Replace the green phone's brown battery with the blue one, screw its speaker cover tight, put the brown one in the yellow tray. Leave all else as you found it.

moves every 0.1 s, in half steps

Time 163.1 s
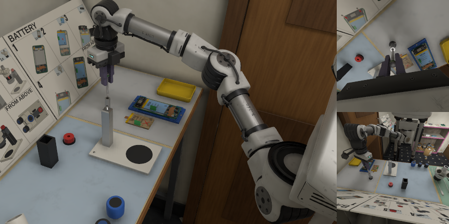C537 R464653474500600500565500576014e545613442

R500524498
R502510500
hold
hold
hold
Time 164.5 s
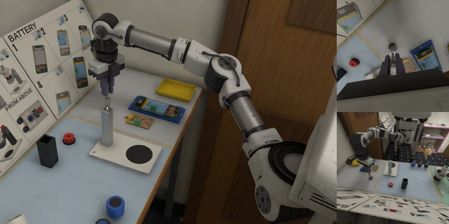C537 R464662474500600500565500576014e548618445

hold
hold
R498500500
hold
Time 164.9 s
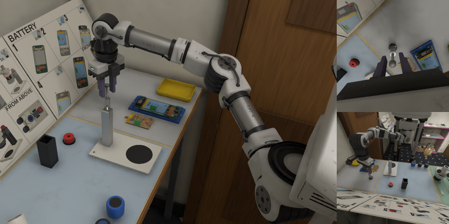C537 R464662474500600500565500576034e548618445

hold
R500488500
R500468500
R500448500
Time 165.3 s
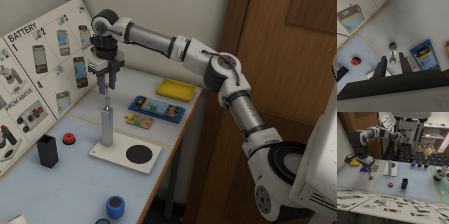C537 R464658474500600500565500576034e547616444

R502438500
R515444494498496502483
R536458483495490505500
R565474471493484505500
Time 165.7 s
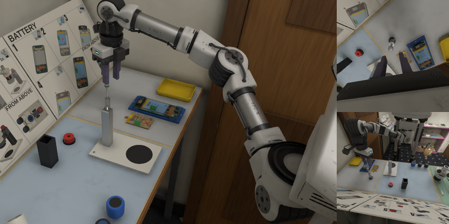C537 R469647471498600498561503579034e550611443

R590490460491480505500
R597518455487476508500
R585554459485472508500
R563586470485470506500
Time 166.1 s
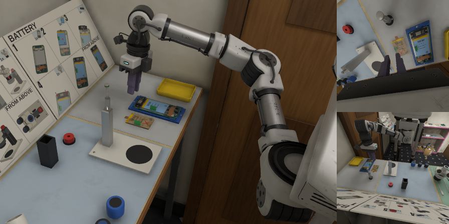C537 R487653463494599489545512588017e574614449

R536604479484472504500
R519598488486478504500
R509572493490486503500
R504542498494492503500
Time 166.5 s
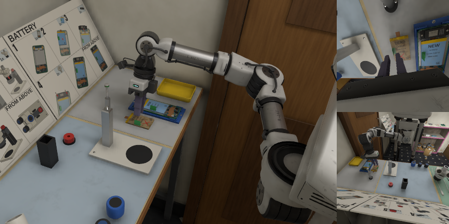C537 R491671461493598481532521592017e582626452

R502516498
hold
R500500500
hold
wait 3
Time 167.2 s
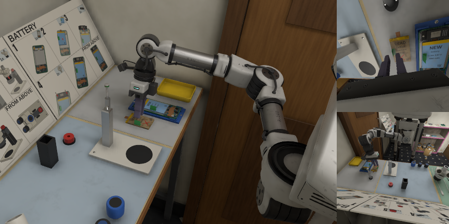C537 R491672461493598480531521593017e582628453

R498516496
R497530494
R497534494500500498500
R497528494
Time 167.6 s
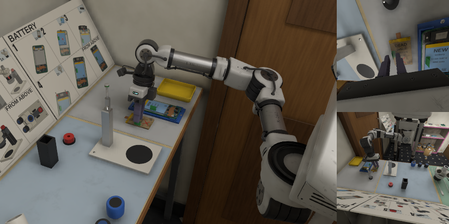C537 R490677460493598480531521593017e582630453

R497518494
hold
hold
R502500502500500500483
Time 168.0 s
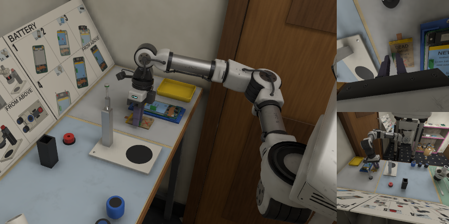C537 R490679459494598480531521593017e582631453

hold
R500500500
hold
hold
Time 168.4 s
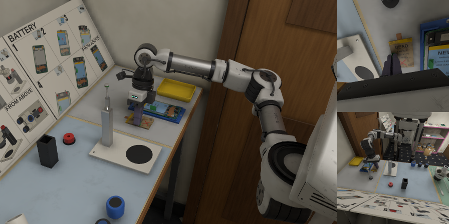C537 R490679459494598480531521593000e582631453

hold
hold
hold
R500484502
R505470507
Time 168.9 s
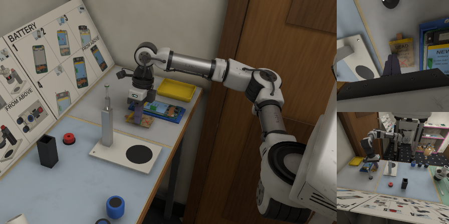C537 R490677460494598480531521593000e582630453

R520462528
R535462552
R547458571500498500500
R555454582
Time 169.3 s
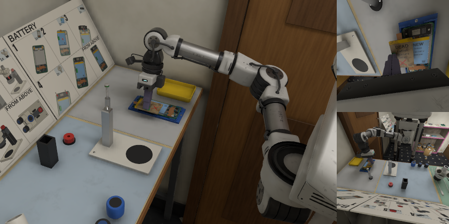C537 R498669471494598480531521593000e585627452

R557452583500496500500
R555456580
R542466561
R527478541
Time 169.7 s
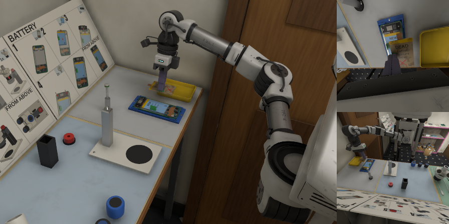C537 R509661486494598479529522593000e587624451

R513488521
hold
hold
hold
hold
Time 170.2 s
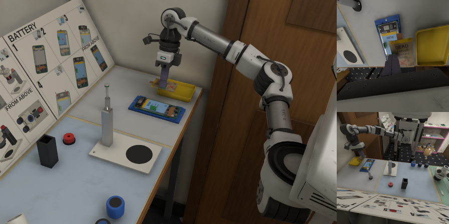C537 R509660487494598479529521593000e587623451

hold
hold
R512502515
R524504533
R540510557e500496500
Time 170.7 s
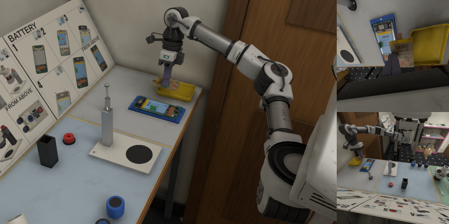C537 R513660492494598479529521593000e587623451

R550518572e498490498
R552534574502500498500
R546550563
R529556539
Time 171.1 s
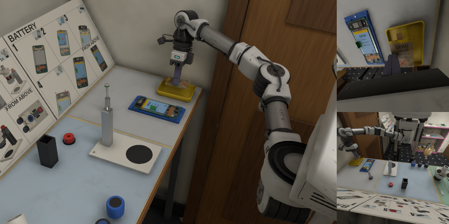C537 R524670507495598479530521593000e586626452

R512548517
R502538504
R500530500
R500526500
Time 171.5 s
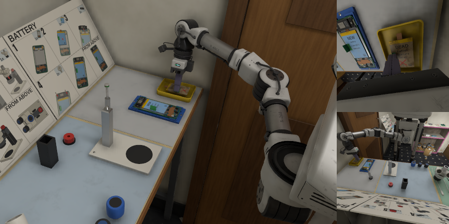C537 R524677507495598480530521593000e587630453

R500522500
R500514500
hold
hold
